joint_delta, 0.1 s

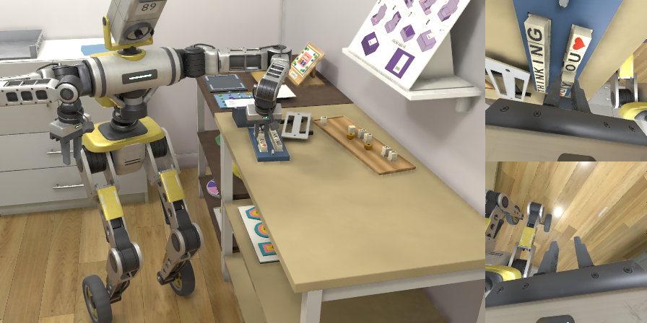R joints 115 77 -102 136 -73 101 -148, 270 -282 103, -12 -6 -99, 47 -88 0, 30. L joints 93 69 -96 116 -80 113 -157, 297 341 53, -43 20 -88, -43 -90 0, 19. Torso joints 297. Base. Camera 1723 -636 792, -76 48 -44, 53 85 1

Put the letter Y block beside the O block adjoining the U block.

L486496495495486485497491 B500500500
